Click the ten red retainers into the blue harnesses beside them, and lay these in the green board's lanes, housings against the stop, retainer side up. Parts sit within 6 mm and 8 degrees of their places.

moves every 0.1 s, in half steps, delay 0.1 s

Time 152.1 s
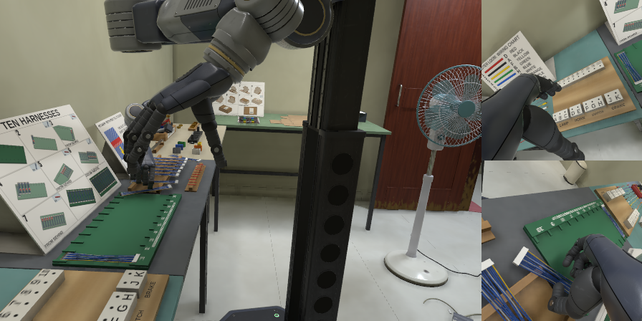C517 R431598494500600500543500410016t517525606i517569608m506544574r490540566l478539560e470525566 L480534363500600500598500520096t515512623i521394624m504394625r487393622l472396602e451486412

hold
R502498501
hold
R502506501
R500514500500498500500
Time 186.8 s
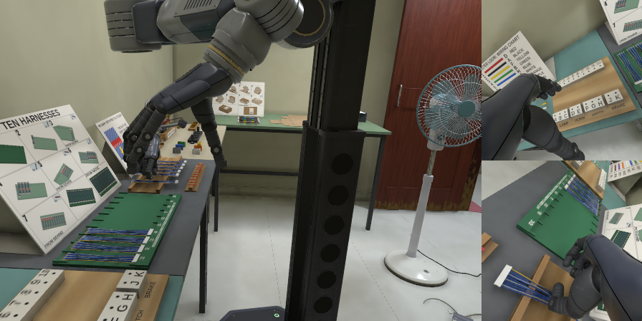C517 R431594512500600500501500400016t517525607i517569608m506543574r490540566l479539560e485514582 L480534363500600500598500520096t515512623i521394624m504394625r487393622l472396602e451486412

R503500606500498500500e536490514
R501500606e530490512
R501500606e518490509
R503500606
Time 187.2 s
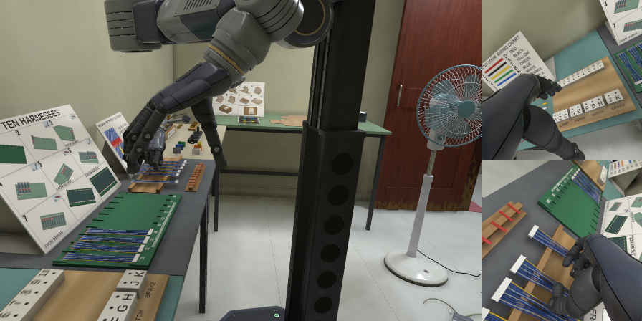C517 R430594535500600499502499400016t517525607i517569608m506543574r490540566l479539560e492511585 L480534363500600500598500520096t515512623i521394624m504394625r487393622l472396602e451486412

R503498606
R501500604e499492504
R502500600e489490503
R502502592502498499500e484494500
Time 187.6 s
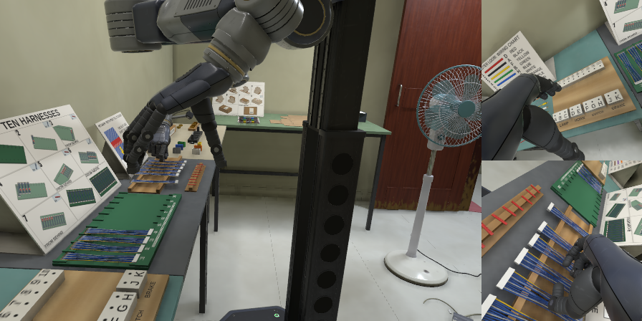C517 R430594559500600499502499400016t517525607i517569608m506543574r490540566l479539560e494510586 L480534363500600500598500520096t515512623i521394624m504394625r487393622l472396602e451486412

R503514565e481504495
R501522535e482512491
R501516513e487508494
Re494500498
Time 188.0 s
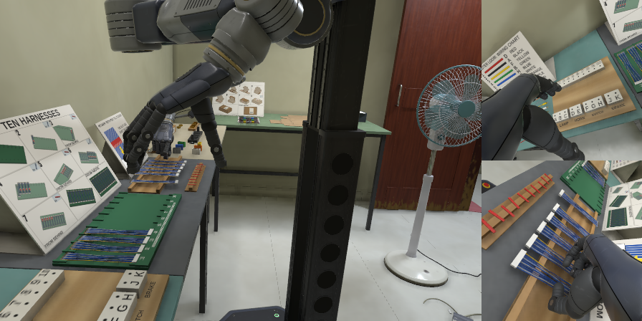C517 R429597571500600500503500400016t517525607i517569608m506543574r490540566l479539560e490511585 L480534363500600500598500520096t515512623i521394624m504394625r487393622l472396602e451486412

hold
hold
hold
R502500499
R502504499
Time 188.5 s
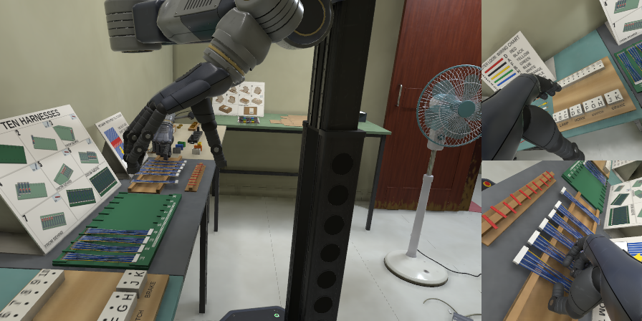C517 R429598571500600500503500400016t517525607i517569608m506543574r490540566l479539560e490511585 L480534363500600500598500520096t515512623i521394624m504394625r487393622l472396602e451486412

R502510499500502500500
R502514499
R502516499499502502500
R502512499
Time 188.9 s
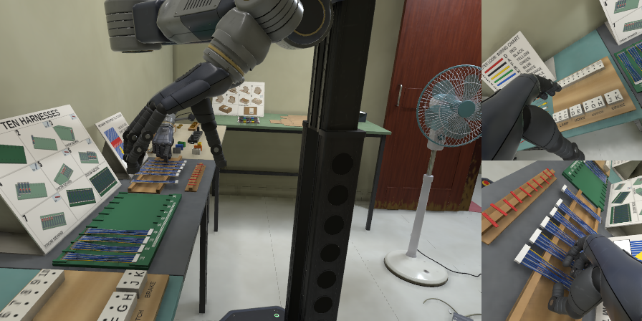C517 R429600571500600500502500400016t517525607i517569608m506543574r490540566l479539560e490513584 L480534363500600500598500520096t515512623i521394624m504394625r487393622l472396602e451486412

hold
hold
hold
hold
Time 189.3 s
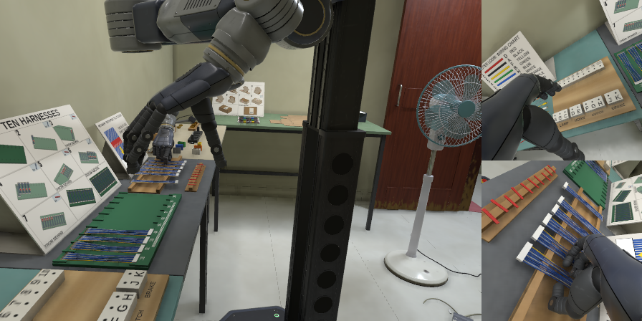C517 R429602571500600500501500400016t517525607i517569608m506543574r490540566l479539560e490514584 L480534363500600500598500520096t515512623i521394624m504394625r487393622l472396602e451486412

hold
R503496497
hold
hold
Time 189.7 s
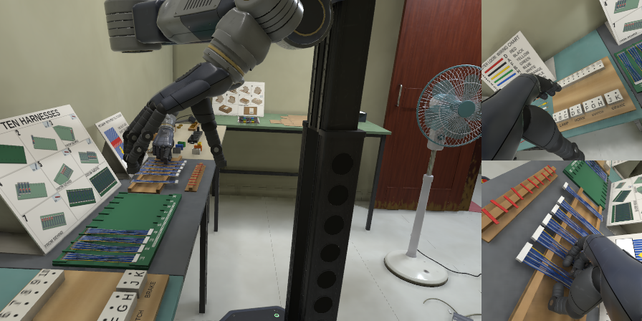C517 R430601571500600500501500400016t517525607i517569608m506543574r490540566l479539560e490513584 L480534363500600500598500520096t515512623i521394624m504394625r487393622l472396602e451486412

hold
R501500498t500505500i501495500
hold
Ri500495500
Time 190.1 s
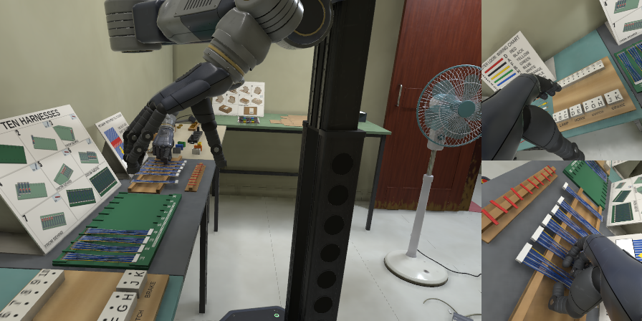C517 R429602571500600500501500400011t517528607i518565608m506543574r490540566l479539560e490513584 L480534363500600500598500520096t515512623i521394624m504394625r487393622l472396602e451486412

R502498499i500497500
hold
Rt500499499i500498499m500500499l500500499
Rt500500498i500497498m500500497r500500497l500500498
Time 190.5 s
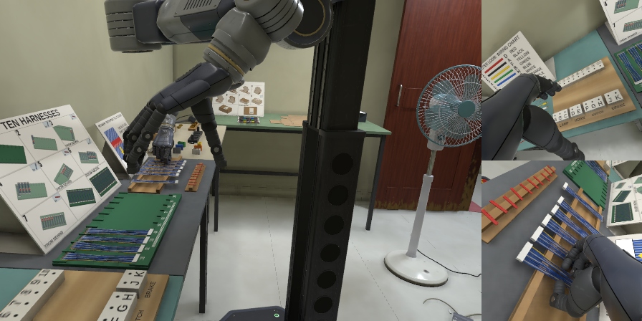C517 R430602571500600500501500400009t517529607i518563608m506543574r490540566l479539559e490513584 L480534363500600500598500520096t515512623i521394624m504394625r487393622l472396602e451486412

Rt501502498i501496498l501500497
Rm500500497r500500497
Rm500500497r500500497l501500497
Rm500500497
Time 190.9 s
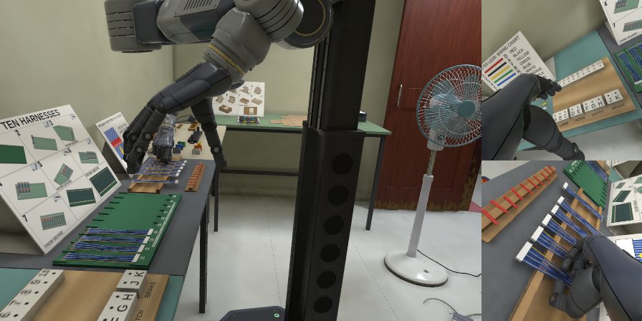C517 R429602571500600500501500400008t518530606i518562608m507544570r490540562l479539556e490513584 L480534363500600500598500520096t515512623i521394624m504394625r487393622l472396602e451486412

Rm500500497r500501498l500501498
Rt499501499
R503486497
R503464495m500501499r499501499l500501499
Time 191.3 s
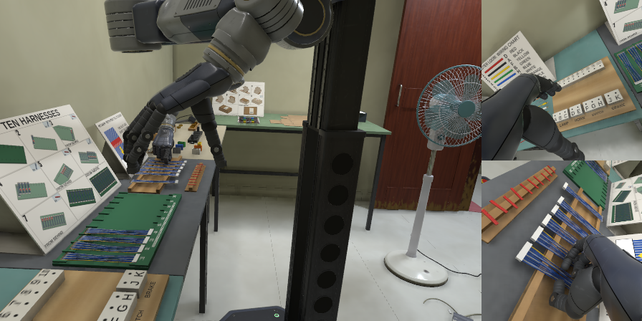C517 R430601571500600500501500400008t518530606i518562608m507544567r491541560l479540554e491513584 L480534363500600500598500520096t515512623i521394624m504394625r487393622l472396602e451486412

R503454482e515476514
R502462455499500502500e518480511
R501478428e517492505
R499490404501500502500e510502501
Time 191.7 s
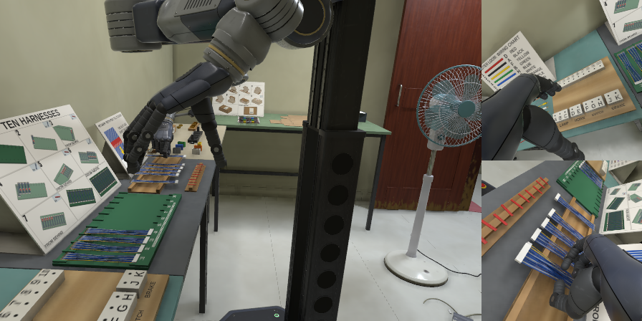C517 R430593562499600500501500400008t517530606i518562608m507544566r490542559l479541553e495509586 L480534363500600500598500520096t515512623i521394624m504394625r487393622l472396602e451486412

R498496392499500504500e503510497
R500498390499500504500e495510495
R500498390e485508494
R501498388499500502500e475510491
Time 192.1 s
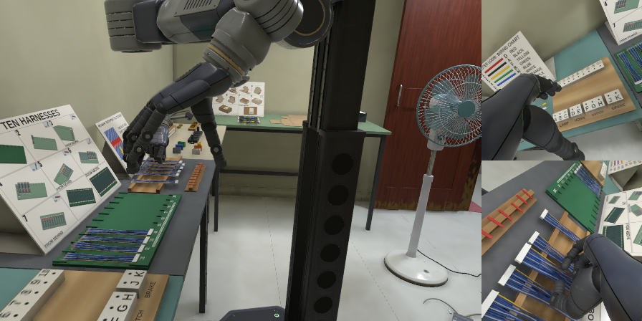C517 R430593538497600500501500400008t517530606i518562608m507544566r490542559l479541553e494511586 L480534363500600500598500520096t515512623i521394624m504394625r487393622l472396602e451486413

R500498390499500502500e470512490
R500498390499500504500e462510488
R500498390
R500498390
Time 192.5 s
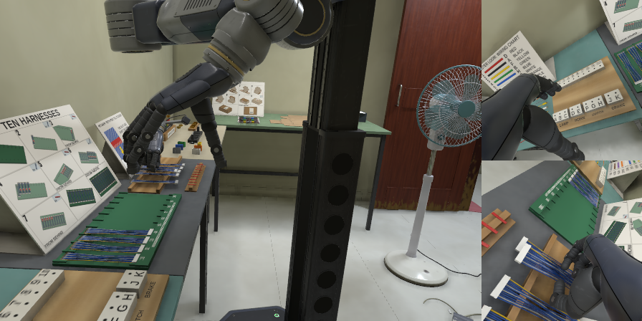C517 R430593514496600500501500400008t517530606i518562608m507544566r490542559l479541553e485513583 L480534363500600500598500520096t515512623i521394624m504394625r487393622l472396602e451486413

R500500390499500502500e441512472
R500498390499500504500e436510468
R500498392499500504500e434512461
R500498392
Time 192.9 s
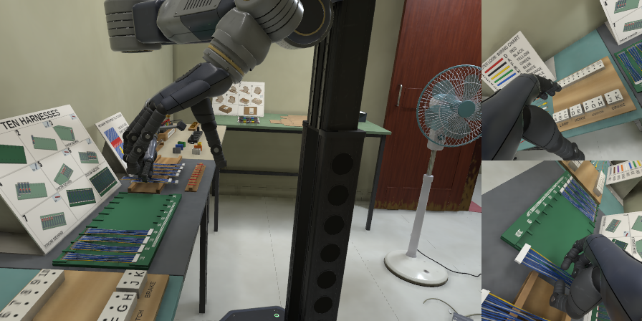C517 R430593490494600500502500400008t517530606i518562608m507544566r490542559l479541553e472516575 L480534363500600500598500520096t515512623i521394624m504394625r487393622l472396602e451486412

R500498392499500504500
R502498391
R500498392e438516430
R500498392499502502500e442514422
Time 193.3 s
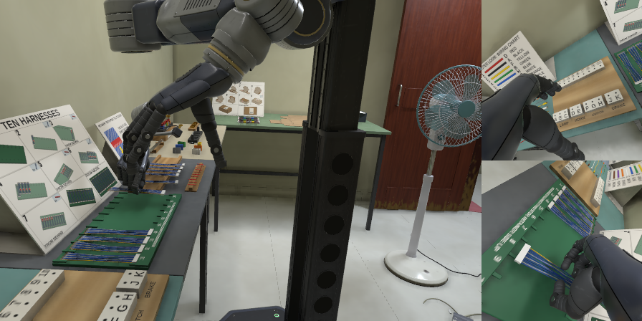C517 R430593466493600500502500400008t517530606i518562608m507544566r490542559l479541553e458519561 L480534363500600500598500520096t515512623i521394624m504394625r487393622l472396602e451486412

R500498392499502504500e451516419
R501500395499500504500e458518416
R501510411499500504500e469518423
R502526438
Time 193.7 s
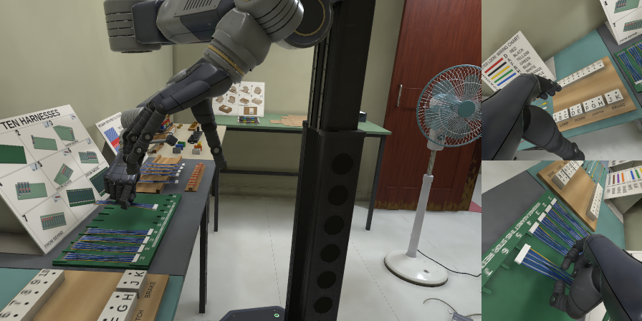C517 R430594444491600500501500400008t517530606i518562608m507544566r490542559l479541553e449523543 L480534362500600500598500520096t515512623i521394624m504394625r487393622l472396602e451487412

R501536467499500504500
R501540490
R502530501
R501514502499500502500
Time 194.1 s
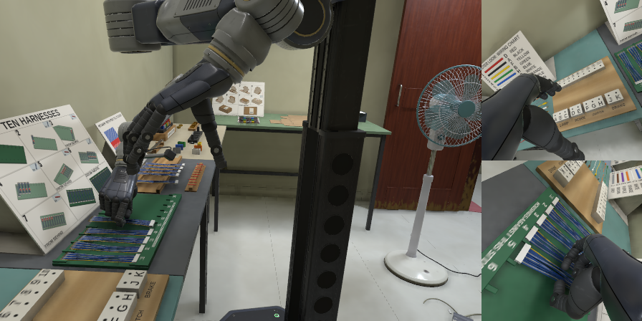C517 R431602439490599500501500400008t517530606i518562608m507544566r490542559l479541553e450527537 L480534362500600500598500520096t515512623i521394624m504394625r487393622l472396602e451486412

hold
hold
hold
Rt501502499
hold
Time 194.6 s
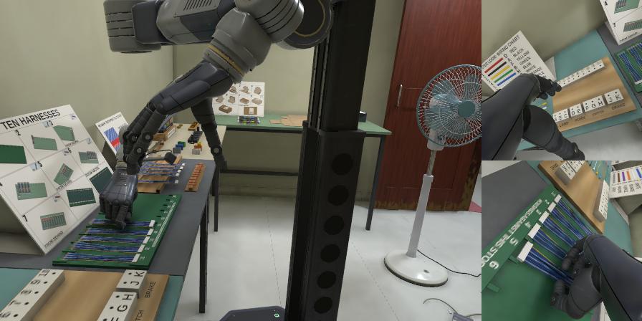C517 R430602439489599500501500400008t517530606i518562608m507544566r490542559l479541553e450527537 L480534362500600500598500520096t515512623i521394624m504394625r487393622l472396602e451486412

hold
R501500502
hold
hold
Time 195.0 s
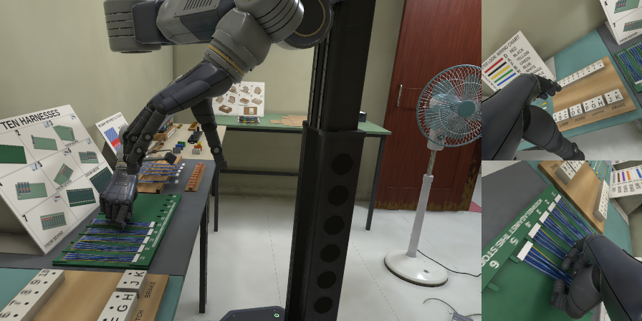C517 R430602439489599500501500400008t518530607i518562608m507544566r490542559l479541553e450527537 L480534362500600500598500520096t515512623i521394624m504394625r487393622l472396602e451486412

hold
R506498500
R511498499500502500500
R512498501
R510498501
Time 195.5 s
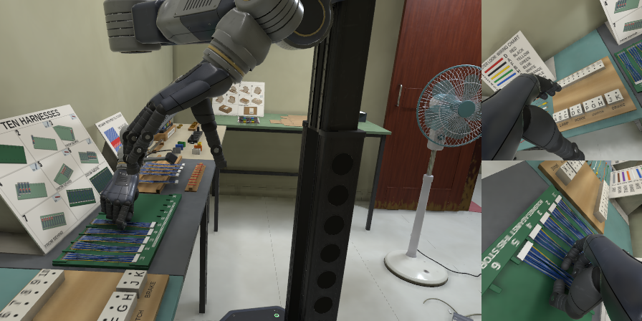C517 R431602439489599500500500400008t518530607i518562608m507544566r490542559l479541553e451528538 L480534362500600500598500520096t515512623i521394624m504394625r487393622l472396602e451486412

hold
R504500501
hold
hold
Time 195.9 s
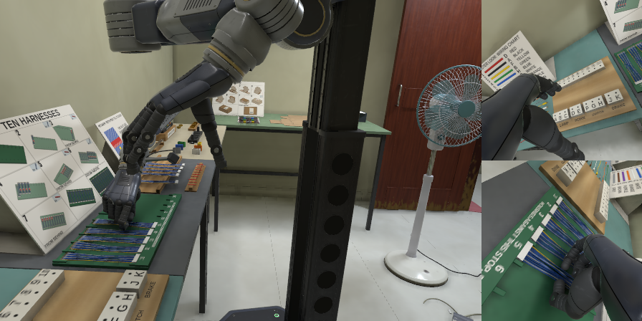C517 R432602439489599500500500400008t518530607i518562608m507544566r490542559l479541553e451528538 L480534362500600500598500520096t515512623i521394624m504394625r487393622l472396602e451486412

R504496501t500501499i500497499
R504494501i500499500
R502492501501500498500t500499500i500501500
R501488502t500497500i500502500
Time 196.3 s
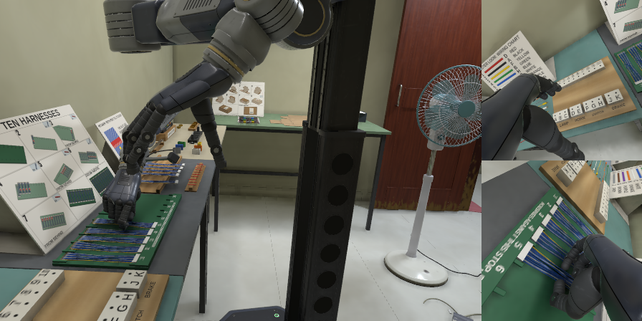C517 R432602439490599500500500400008t517530606i518562608m507544566r490542559l479541553e450527538 L480534362500600500598500520096t515512623i521394624m504394625r487393622l472396602e451486412

R502474507501500498500t500496500i500504499
R502460517t500496500i500505500m500500501r500500501l500500501e492480521
R501464544499500498500m500499504r500499503e503478544
R501478575i499502500m500499505r500498503l500500503e518480565
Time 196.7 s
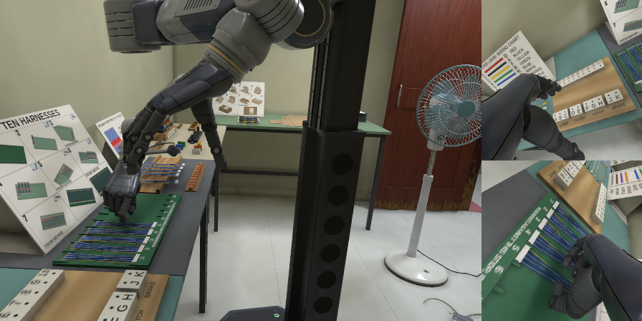C517 R432596442491600500501500400015t517526606i518567608m507544567r490541560l478541554e450524543 L480534362500600500598500520096t515512623i521394624m504394625r487393622l472396602e451486412

R501490596501500498500m500500505r500498503l500500502
R503498606501500498500m500500504r500500502
R501500610501500496500r500500502l500500502
R501500612r500500502
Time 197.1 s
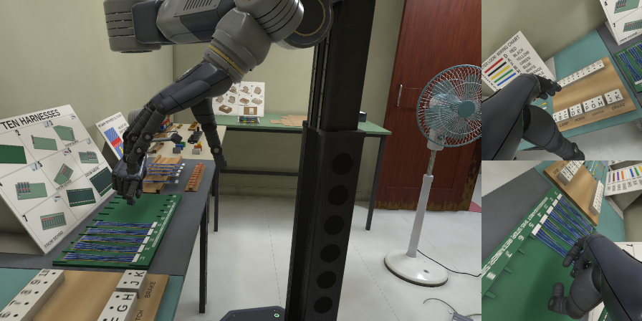C517 R432594463492600500500500400016t517525606i517568608m507544573r490540563l478541556e459520562 L480534363500600500598500520096t515512623i521394624m504394625r487393622l472396602e451486412

R501500610r500500502e555474566
R501500610501500498500l500499501e557476559
R501500610501500496500e561482552
R501500610l501499501e563486542
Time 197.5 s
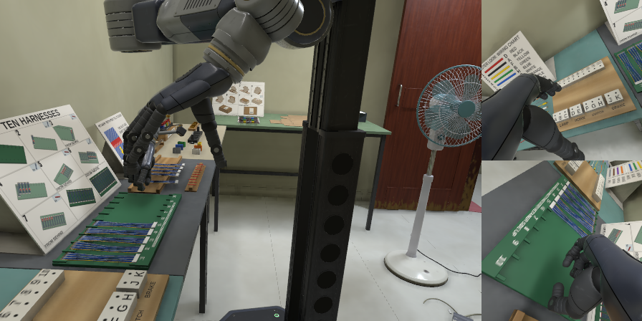C517 R431594488494600500500500400016t517525606i517568608m507543574r490540566l478540558e473515576 L480534363500600500598500520096t515512623i521394624m504394625r487393622l472396602e451486412

R500498610501500496500e561486535
R500500610e557488528
R502500608501498498500e551488524
R502500608501498498500e545488518
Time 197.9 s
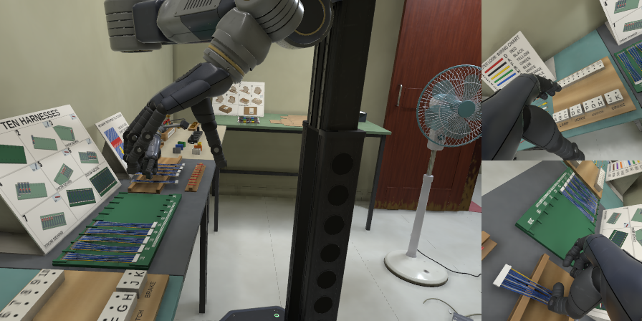C517 R431594512496600500500500400016t517525606i517568608m507543574r490540566l479540559e486513583 L480534363500600500598500520096t515512623i521394624m504394625r487393622l472396602e451486412

R501500610e538490514
R500500610501500496500e528490510
R501500610e521490508
R502498608e512490507
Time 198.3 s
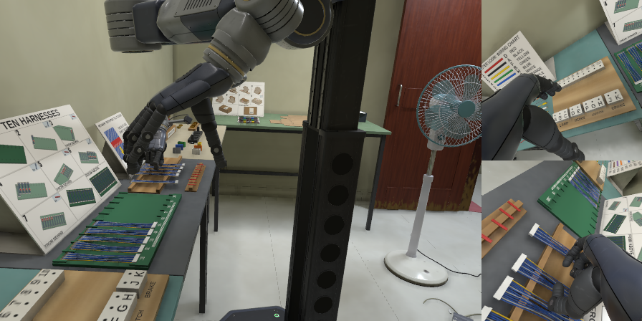C517 R430594536498600499501499400016t517525606i517568608m507543574r490540566l479540559e494511586 L480534363500600500598500520096t515512623i521394624m504394625r487393622l472396602e451486412

R501500604501500498500e505492505
R501504596e496496501
R502514569503500497500
R502522538
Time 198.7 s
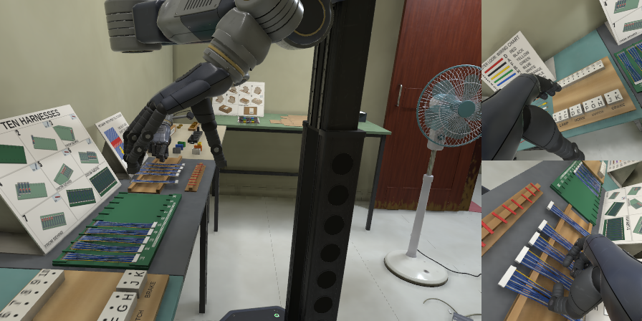C517 R430595558499600499500499400016t517525606i517568608m507543574r490540566l479540559e494510586 L480534363500600500598500520096t515512623i521394624m504394625r487393622l472396602e451486412

R500516515
R501506502500500500500
hold
hold
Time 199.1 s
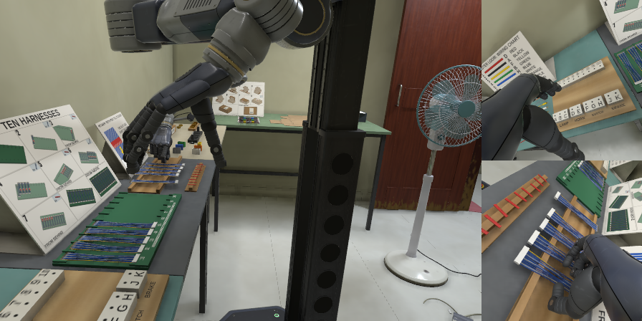C517 R430598561500600500500500400016t517525606i517568608m507543574r490540566l479540559e493511585 L480534363500600500598500520096t515512623i521394624m504394625r487393622l472396602e451486413

hold
hold
R501498498
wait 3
R503506497
R503514497
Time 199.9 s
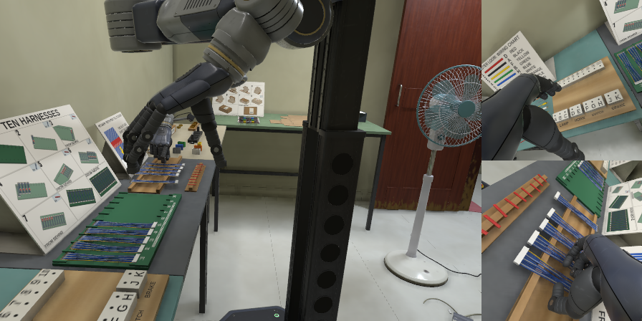C517 R429598561500600500500500400016t517525606i517568608m507543574r490540566l479540559e493511585 L480534363500600500598500520096t515512623i521394624m504394625r487393622l472396602e451486413

R501516498
R501512498
R502506499
R502502499
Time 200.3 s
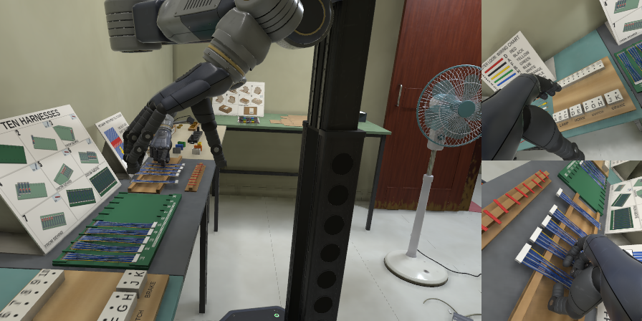C517 R429601561500600500500500400016t517525606i517568608m507543574r490540566l479540559e492513584 L480534363500600500598500520096t515512623i521394624m504394625r487393622l472396602e451486413

hold
hold
Rt500504500i500496500
Rt500505500
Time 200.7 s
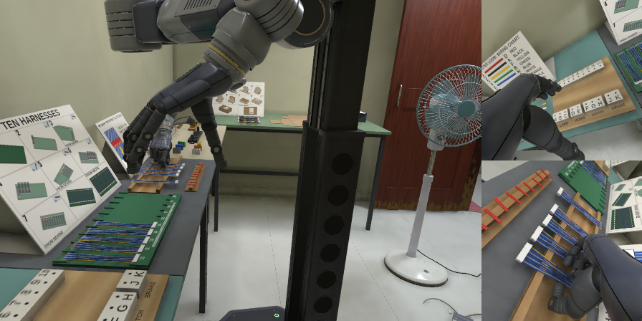C517 R429602561500600500500500400015t517525606i517568607m507543574r490540566l479540559e492513584 L480534363500600500598500520096t515512623i521394624m504394625r487393622l472396602e451486412

Ri501495500
Rt500503500i500496500
hold
Rt500498500i500499500
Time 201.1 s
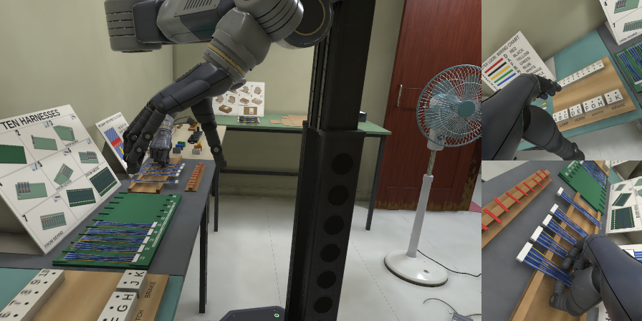C517 R429602561500600500500500400008t517530607i518563608m507543574r490540566l479540559e492513584 L480534363500600500598500520096t515512623i521394624m504394625r487393622l472396602e451486413

Rt500500498i500497498m500500498r500501498l500500499
Rm500500497r500500497l500500497
Rt500503499i500497499m500500497r500500497
Rm500500497r500500497l501500498
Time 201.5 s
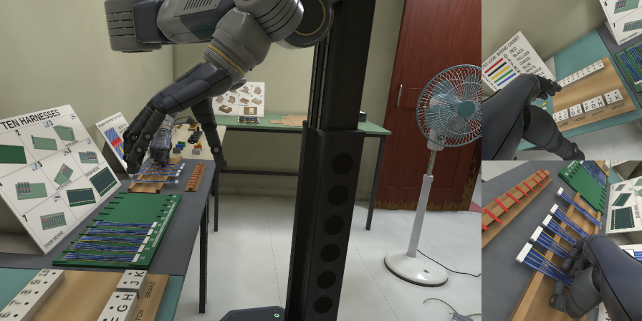C517 R429602561500600500500500400009t517529606i518562607m507544571r490540564l479540557e492513584 L480534363500600500598500520096t515512623i521394624m504394625r487393622l472396602e451486413

Rm500500497r500500497l501501498
Rm500500497r500501498l500501498
Rt500501499i501496498m500500497r500501498
R502494499
